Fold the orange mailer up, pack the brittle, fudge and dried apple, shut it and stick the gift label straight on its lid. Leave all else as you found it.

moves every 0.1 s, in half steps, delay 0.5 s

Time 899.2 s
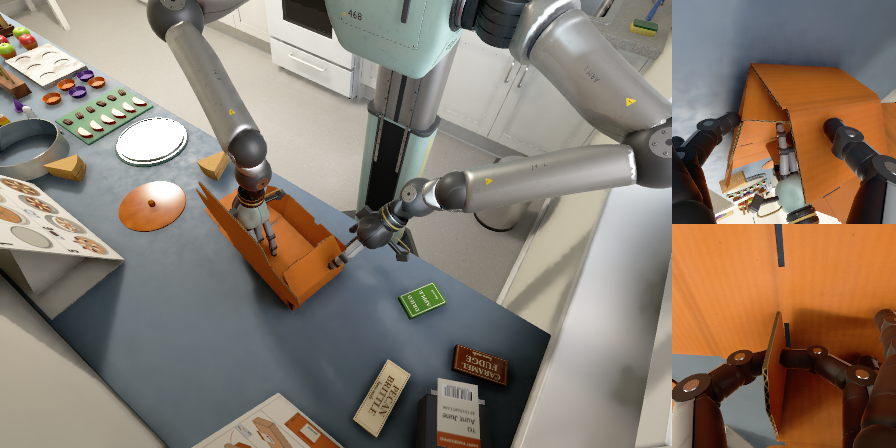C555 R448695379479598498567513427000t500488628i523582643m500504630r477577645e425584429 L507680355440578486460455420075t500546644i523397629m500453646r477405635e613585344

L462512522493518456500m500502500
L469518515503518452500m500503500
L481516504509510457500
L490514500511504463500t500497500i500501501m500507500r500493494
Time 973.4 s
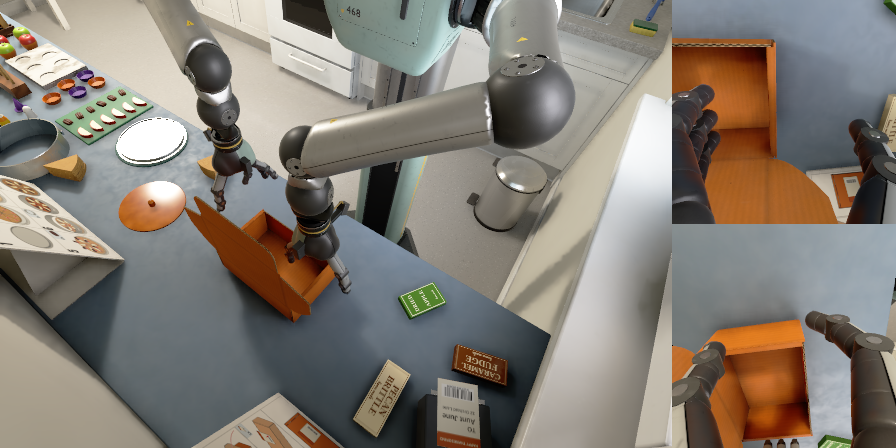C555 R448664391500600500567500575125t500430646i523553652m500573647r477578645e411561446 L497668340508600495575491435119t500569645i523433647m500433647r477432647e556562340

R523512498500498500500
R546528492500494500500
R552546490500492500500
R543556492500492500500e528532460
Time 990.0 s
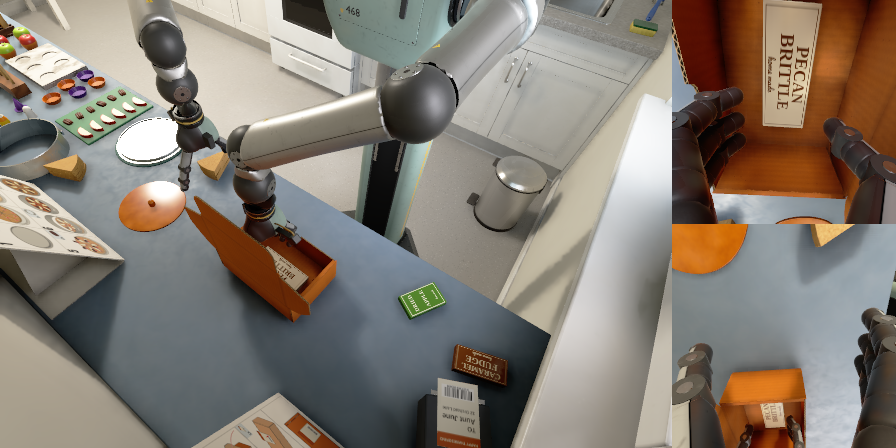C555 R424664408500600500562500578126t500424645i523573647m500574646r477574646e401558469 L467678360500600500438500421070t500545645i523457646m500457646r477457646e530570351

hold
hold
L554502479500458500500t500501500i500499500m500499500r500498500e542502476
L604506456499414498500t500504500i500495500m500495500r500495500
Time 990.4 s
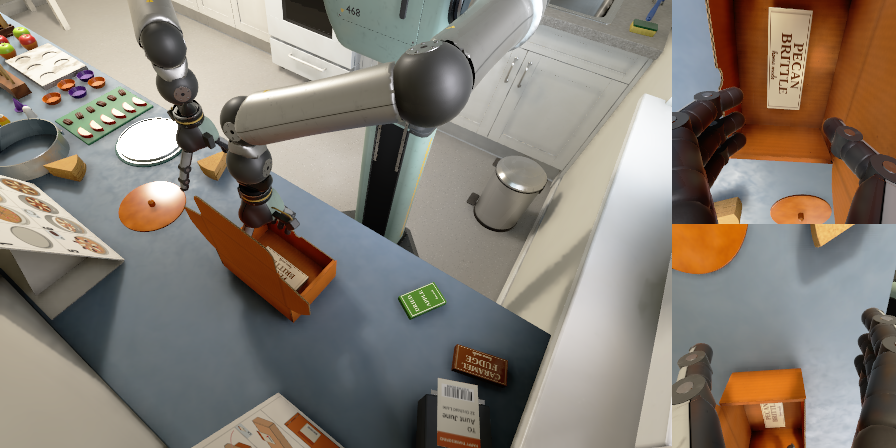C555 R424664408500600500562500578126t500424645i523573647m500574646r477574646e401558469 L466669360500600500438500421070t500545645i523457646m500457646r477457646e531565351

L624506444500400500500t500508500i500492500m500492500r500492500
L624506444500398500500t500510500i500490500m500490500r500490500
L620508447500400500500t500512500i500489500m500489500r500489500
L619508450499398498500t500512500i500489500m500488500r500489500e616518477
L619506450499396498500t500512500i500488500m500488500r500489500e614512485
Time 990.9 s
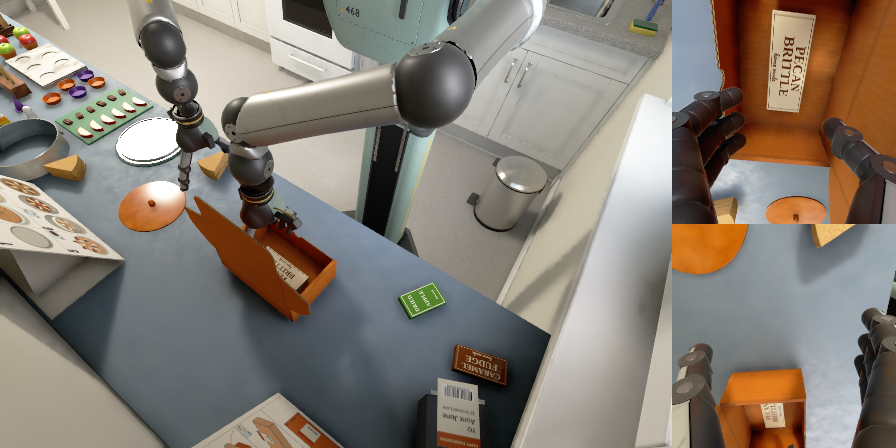C555 R424665408500600500562500578126t500424645i523573647m500574646r477574646e401558469 L473670357501600500457500410071t500545645i523457646m500457646r477457646e541565345

L616506450500398500500t500511500i500490500m500490500r500490500e614508495
L618508449500400500500t500509500r500493500
L620506447500398500500t500505500
L621508446499396498500t500502500
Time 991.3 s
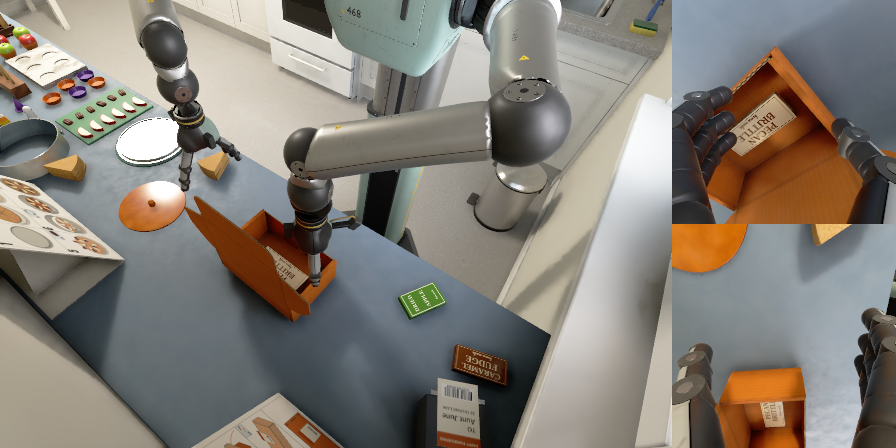C555 R425664408500600500562500579126t500424645i523573647m500574646r477574646e401558469 L500672345500600500532500405094t500556645i523445647m500445647r477445646e568570337

L621508449500398497500
L616506450500400500500e586502528
L616506450499400498500
L618506449499398498500
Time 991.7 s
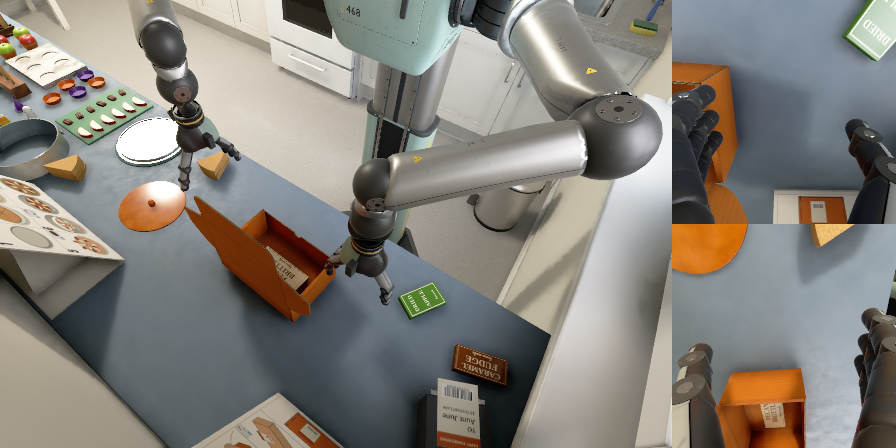C555 R424664408500600500562500578126t500424645i523573647m500574646r477574646e401558469 L525673334500600500589500454118t500568645i523433647m500433647r477433646e594572337

L619508450499398498500
L617508451497400500500
L610506452497406500500
L565502474500444500500
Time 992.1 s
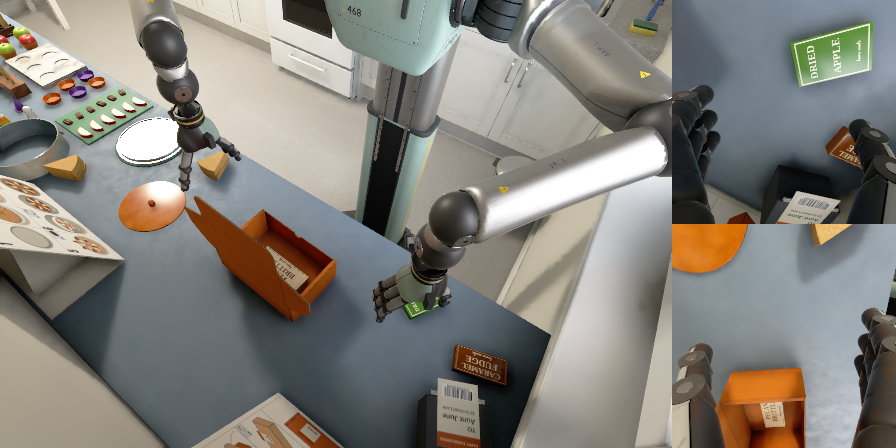C555 R425664408500600500562500578126t500424645i523573647m500574646r477574646e401558469 L551675322500600501596499529119t500569645i523433647m500433647r477432646e615573344

L520498493500482500500
hold
hold
hold
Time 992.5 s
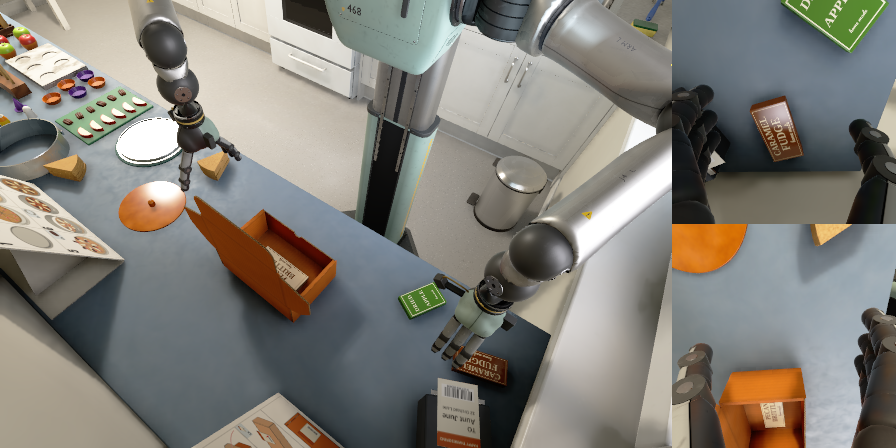C555 R425664408500600500562500578126t500424645i523573647m500574646r477574646e401558469 L577677310501600500548499588119t500569645i523433647m500433647r477432646e629574351

hold
L499498506
L497498507
hold
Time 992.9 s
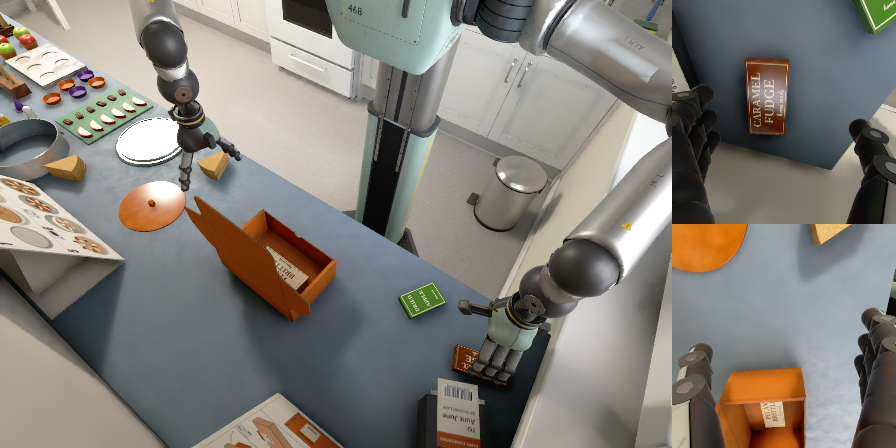C555 R424664408500600500562500578126t500424645i523573647m500574646r477574646e401558469 L582678308500600501533499594119t500569645i523433647m500433647r477432646e630574352

L496496505
hold
L500498503
L502504503
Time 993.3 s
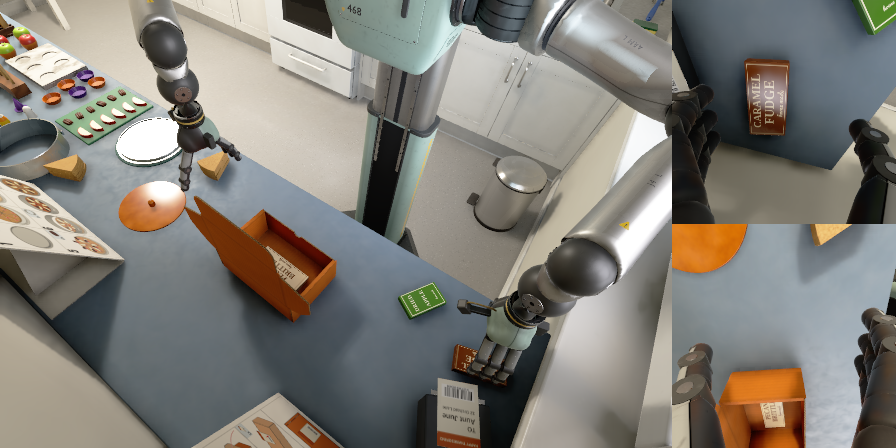C555 R425664408500600500562500578126t500424645i523573647m500574646r477574646e401558469 L582678308501600501533499594119t500569645i523433647m500433647r477432646e630574352

L502532506500496500500
L501560509500494500500
L501566509e478516486
L501556504
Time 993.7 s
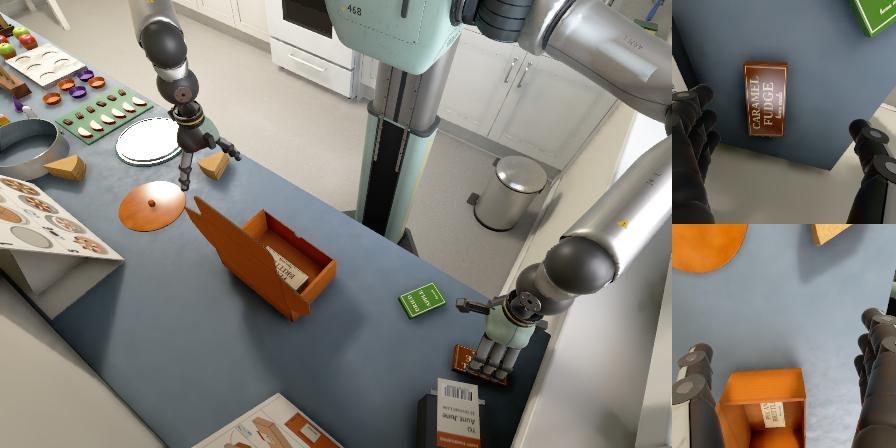C555 R425664408500600500562500578126t500424645i523573647m500574646r477574646e401558469 L582677309501600501533499594119t500569645i523433647m500433647r477432646e630574352

L498546501
L502546506
L501526504
L500508503
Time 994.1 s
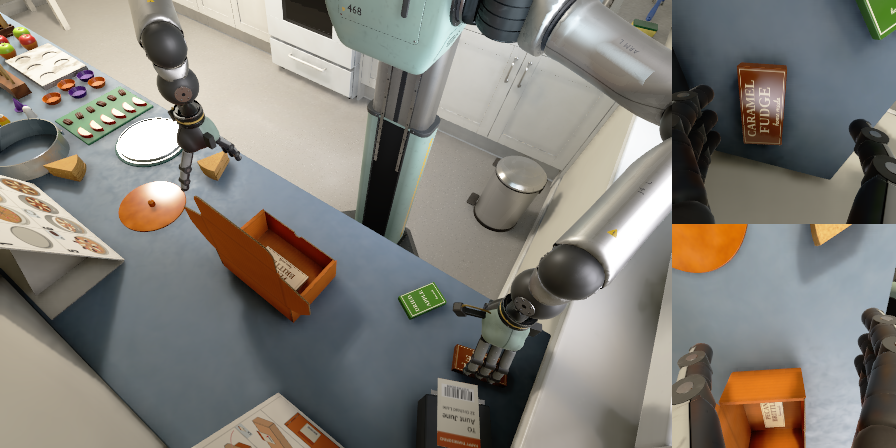C555 R425664408500600500562500578126t500424645i523573647m500574646r477574646e401558469 L582687309501600501531499595119t500569645i523433647m500433647r477432646e627577351

hold
hold
hold
hold
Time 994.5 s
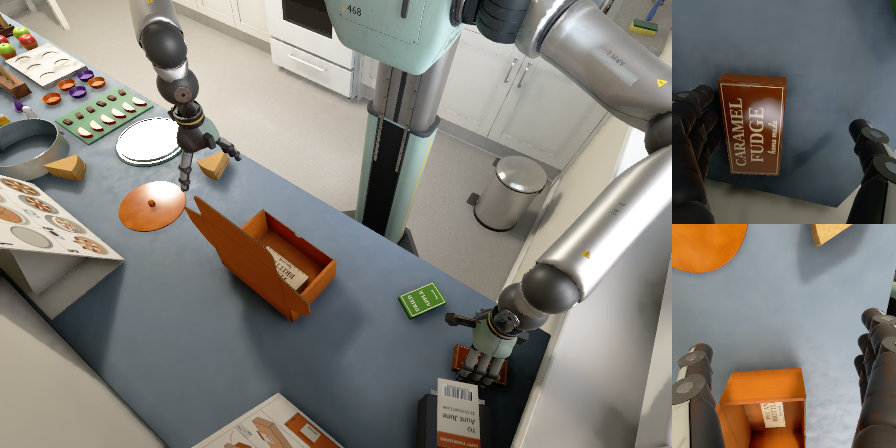C555 R425664408500600500562500578126t500424645i523573647m500574646r477574646e401558469 L582697310501600501531499595119t500569645i523433647m500433647r477432646e624580349

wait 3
L502496506t500496500i500503500m500504500r500504500
L504496512t500494500i500505500m500505500r500505500
L504496517m500505500r500505500
L504498517i500504500m500505500r500505500
L504498517t500498500i500504500m500505500r500505500
L503498515t500498500i500504500m500505500r500505500
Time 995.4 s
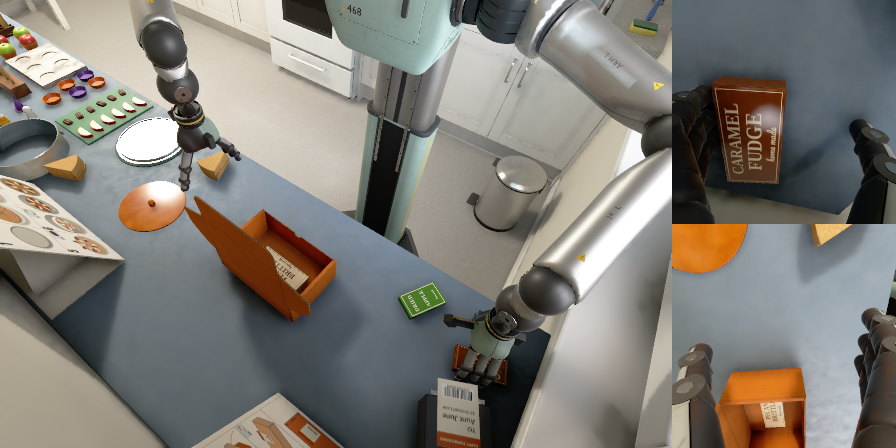C555 R425664408500600500562500578126t500424645i523573647m500574646r477574646e401558469 L582698309501600501531499595119t500569645i523433647m500433647r477432646e625580349

L500498507t500497500i500505500m500505500r500505500
L499498498t500497500i500505500m500505500r500506500
L498498497t500497500i500505500m500505500r500506500
L498498497t500496500i500505500m500505500r500506500
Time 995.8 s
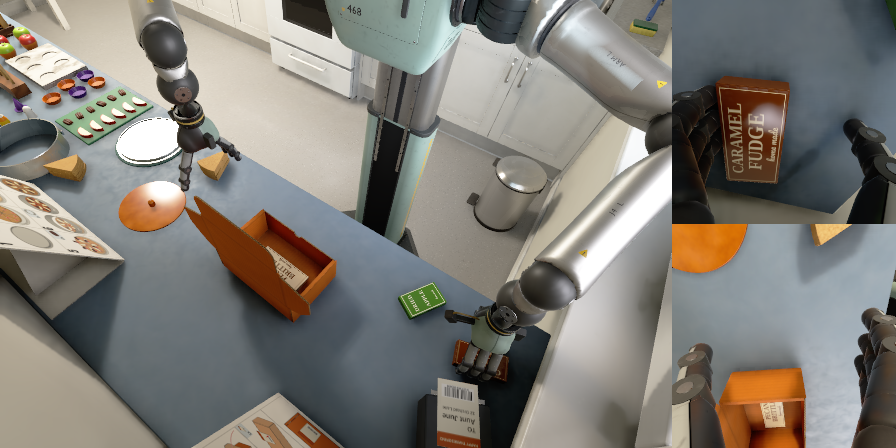C555 R425664408500600500562500578126t500424645i523573647m500574646r477574646e401558469 L583697312501600500531499595107t500564645i523439647m500439647r477439646e627580350

L498496497t500496500i500505500m500505500r500506500
L498496497t500496499i500505500m500505500r500506500
L498498497t500496499i500505500m500505500r500500501
L498498497t500496500i500505500m500505500r500499500
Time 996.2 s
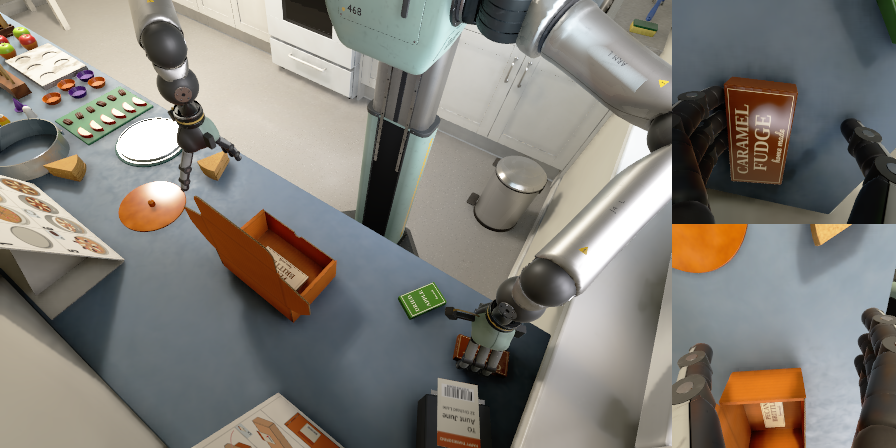C555 R425664408500600500562500578126t500424645i523573647m500574646r477574646e401558469 L583698313501600501531499595098t500561645i523444647m500445646r477445646e627580350

L498498497t500495500i500505500m500505500r500498500
L497498495t500495500i500505500m500505500
L498498497t500495500i500505500m500505500
L498498497t500495500i500505500m500505500
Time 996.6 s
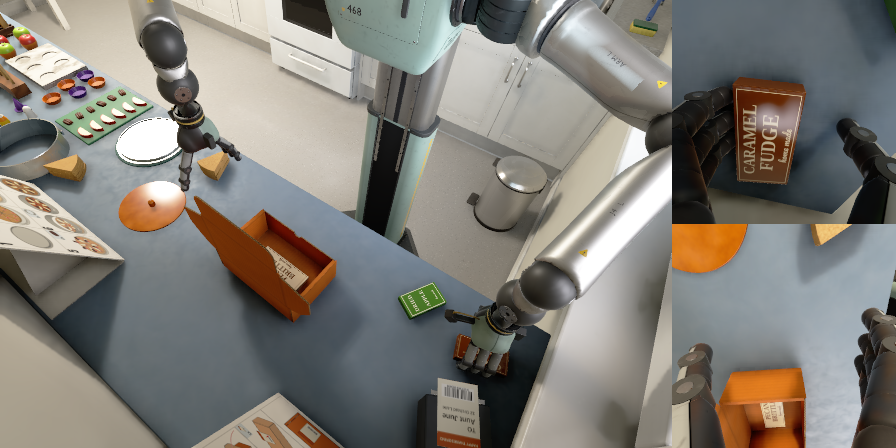C555 R425664408500600500562500578126t500424645i523573647m500574646r477574646e401558469 L583697312501600501531499595088t500556645i523450647m500451646r477451646e626580350

L499496496t500495500i500505500m500505500
L499496496t500496500i500505500m500505500
L498498497t500496500i500505500m500505500
L496498498t500496500i500505500m500505500
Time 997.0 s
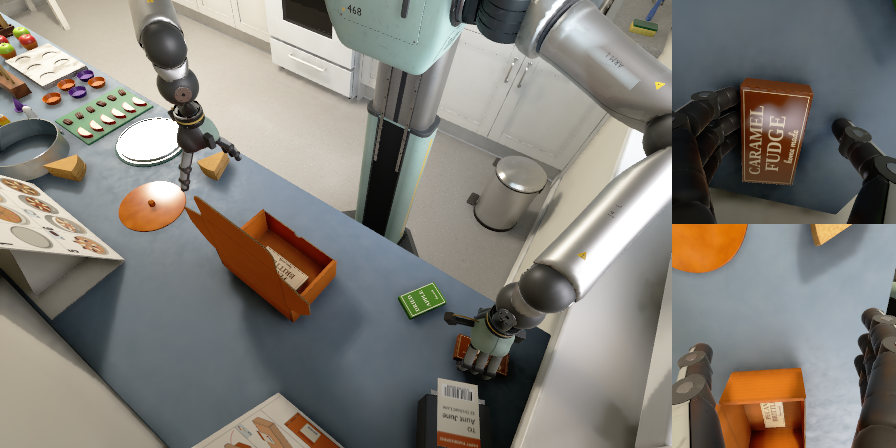C555 R425664408500600500562500578126t500424645i523573647m500574646r477574646e401558469 L582698310501600501531499595077t500551645i523456647m500457646r477449647e625580349

L497498500t500495500i500505500m500505500
Lt500495500i500505500m500505500
Lt500495500i500505500m500505500
Lt500495500i500505500m500499500
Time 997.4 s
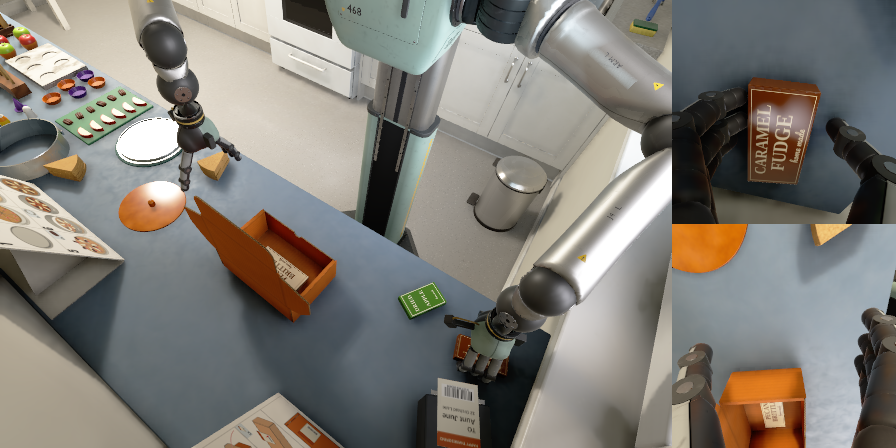C555 R425664408500600500562500578126t500424645i523573647m500574646r477574646e401558469 L582697309501600501531499595067t500547645i523462647m500462646r477449646e624581349

Lt500495500i500505500
Lt500495500i500505500
Lt500496500i500502500m500503500r500503501
Lt500490498i500505498m500507499r500506500
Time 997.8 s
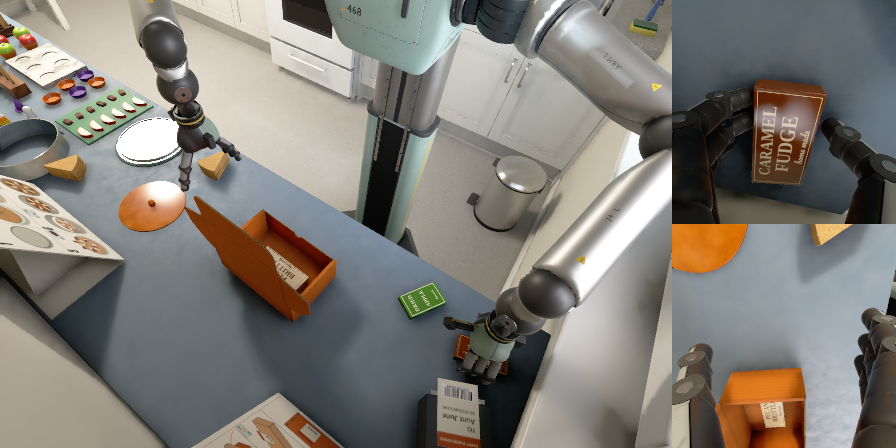C555 R425664408500600500562500578126t500424645i523573647m500574646r477574646e401558469 L582697308501600501531499595057t500542645i523467647m500467647r477449646e624581349

Lt500484496i500509497m500510498r500510500
Lt500483496i500510497m500509498
Lt500482497i500513498m500512498r500507500
Lt500483497m500513498r500505500
Li500514497
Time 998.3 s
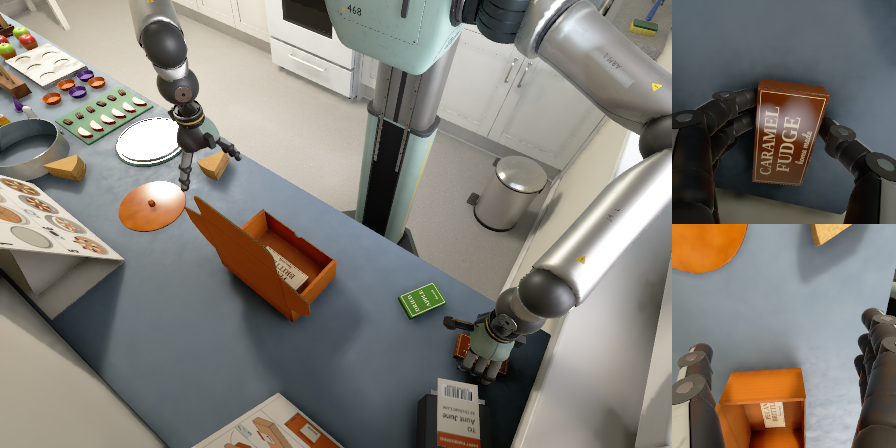C555 R425664408500600500562500578126t500424645i523573647m500574646r477574646e401558469 L582697308501600501531499595053t500538645i523470647m500468647r477450647e624581349

hold
hold
hold
L498458501
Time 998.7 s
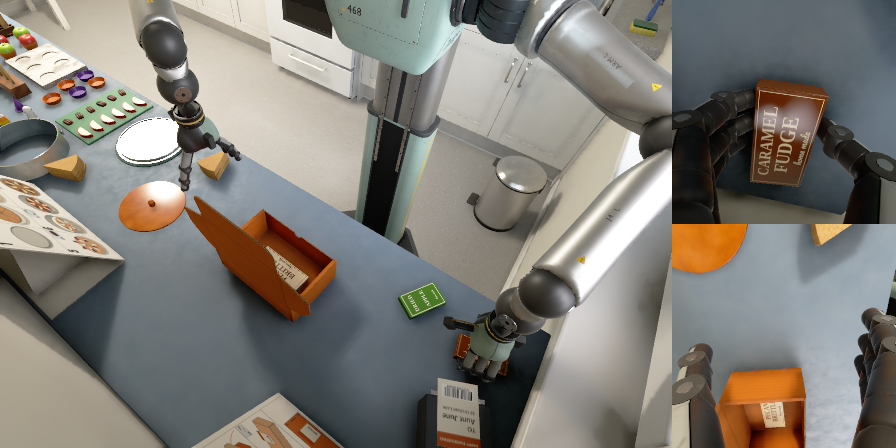C555 R425664408500600500562500578126t500424645i523573647m500574646r477574646e401558469 L582698308501600500531499595050t500536644i523470647m500468646r477460647e624581349

L497418502
L478396511
L456398524
L427414535500504500500e482476485
L407440541500506500500e456484470
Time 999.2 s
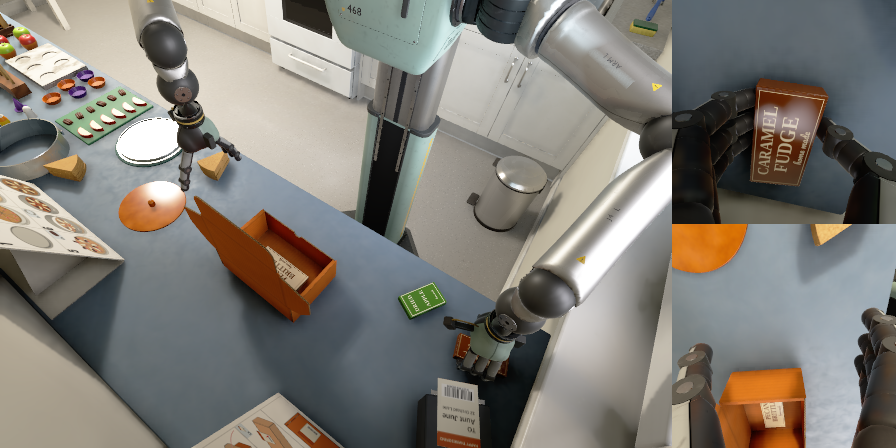C555 R425664408500600500562500578126t500424645i523573647m500574646r477574646e401558469 L582695308501600501531499595050t500536645i523470647m500468647r477462647e625580349

L390456546500508497500e436488462
L388468550502508499500e429492462
L389476551500508500500e423496464
L388480552500508500500e410486463
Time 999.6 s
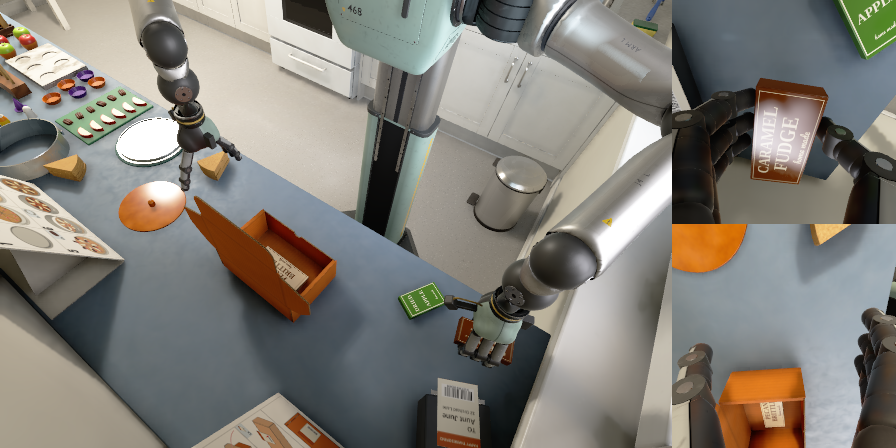C555 R425664408500600500562500578126t500424645i523573647m500574646r477574646e401558469 L573674312500600500532500595050t500536645i523470647m500468647r477462647e627574350

L389486554500508500500e399484461
L386490554501510502500e392488468
Re500502497 L384494555501510502500e385480479
L388498552500508500500e384486484
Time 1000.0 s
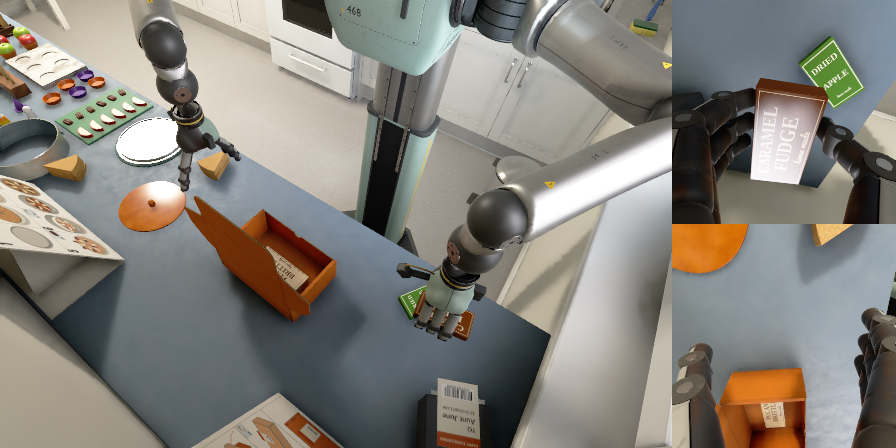C555 R424664408500600500562500578126t500424645i523573647m500574646r477574646e401558469 L549667322501600500537500593050t500536645i523470647m500468647r477462647e613572343

L391498550500508500500e385498493
Re500500497 L388498552501508502500e384504501
L386502554501508502500e382510510
L389504554500508500500e382512517
